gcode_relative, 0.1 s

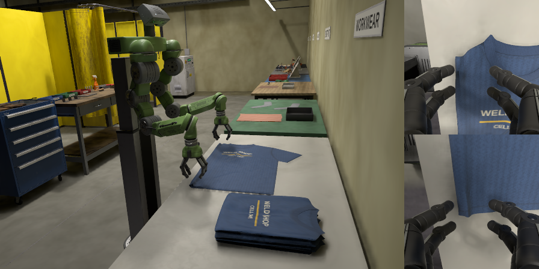R 365 -348 864, 5 0 -100, 100 0 5, 50, tips 18 -33 147, 18 33 147, -18 33 146, -18 -33 146. L 366 256 864, 5 0 -100, 100 0 5, 50, tips 18 33 147, 18 -33 146, -18 -33 147, -18 33 147. Base. Camera 805 -1618 1448, -28 92 -28, 96 28 -5

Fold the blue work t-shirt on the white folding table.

T1 G91 G1 X-0.1 Y-0.1 Z3.7 A0.0 B0.0 C0.0 S50.2
T2 G91 G1 X0.3 Y0.4 Z3.8 A0.0 B0.0 C0.0 S50.0
